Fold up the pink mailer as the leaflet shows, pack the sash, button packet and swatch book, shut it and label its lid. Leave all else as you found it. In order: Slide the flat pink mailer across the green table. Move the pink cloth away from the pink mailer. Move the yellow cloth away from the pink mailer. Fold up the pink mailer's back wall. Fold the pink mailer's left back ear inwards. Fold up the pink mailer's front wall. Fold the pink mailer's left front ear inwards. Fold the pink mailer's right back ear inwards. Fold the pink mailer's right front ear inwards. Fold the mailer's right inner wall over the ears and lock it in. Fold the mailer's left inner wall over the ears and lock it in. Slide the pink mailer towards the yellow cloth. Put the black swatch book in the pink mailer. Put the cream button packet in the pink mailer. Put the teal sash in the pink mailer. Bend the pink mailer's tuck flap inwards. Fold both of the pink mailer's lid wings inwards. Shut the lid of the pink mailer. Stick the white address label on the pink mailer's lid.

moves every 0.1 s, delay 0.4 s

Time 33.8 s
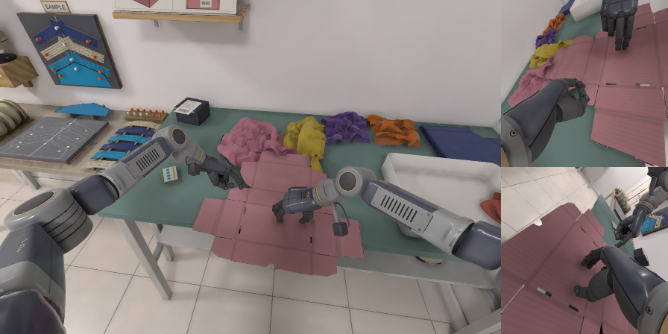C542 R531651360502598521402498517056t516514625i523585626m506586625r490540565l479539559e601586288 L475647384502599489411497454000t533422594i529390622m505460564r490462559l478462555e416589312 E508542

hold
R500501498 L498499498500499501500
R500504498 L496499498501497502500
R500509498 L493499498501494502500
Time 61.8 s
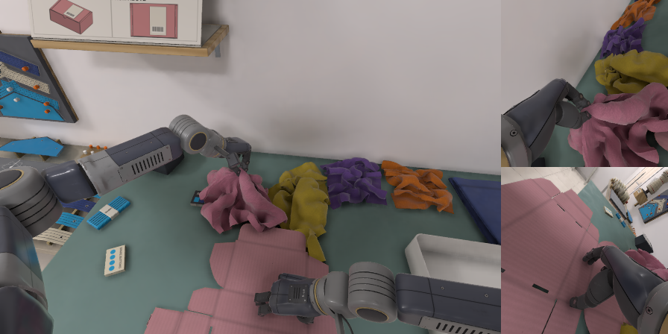C542 R518653299501599510403499522083t515497624i524596625m506596625r490540566l479539559e616584271 L492624385509599510433513427000t514463624i524452625m506450625r490457556l478458551e409576312 E508542

L498489524504496497500e509500505
Rt501499501 L498493525504496497500e511502506
L498496526504496497500e512503506
L499498526504497497500e514502507
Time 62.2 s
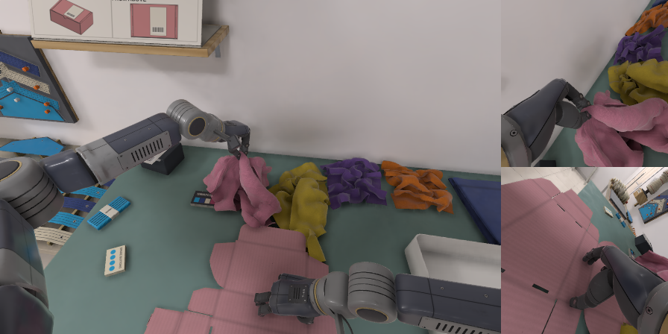C542 R518653299501599510403499522083t515497624i524596625m506596625r490540566l479539559e616584271 L492615393512598516439520424000t514463624i524452625m506450625r490457556l478458551e410573313 E508542

L498498526504497497500e515504507
L498498526504496497500
L499498526504496498500
L499499526504496498500
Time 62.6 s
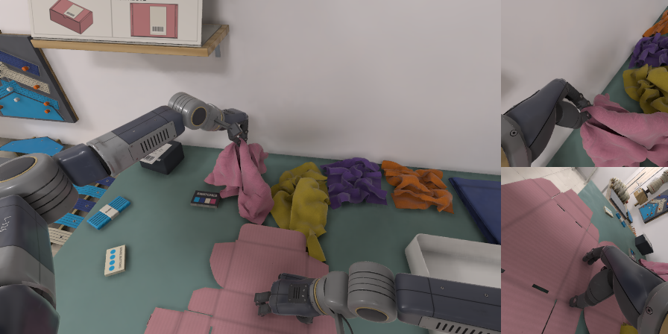C542 R518653299501599510403499522083t515498625i524596626m506596625r490540566l479539559e616584271 L492612405515596522444527422000t514463624i524452625m506450625r490457556l478458551e415573316 E508542

L499499526504496497500
Rt500499499 L498499519503497498500
L499499507502499499500
hold
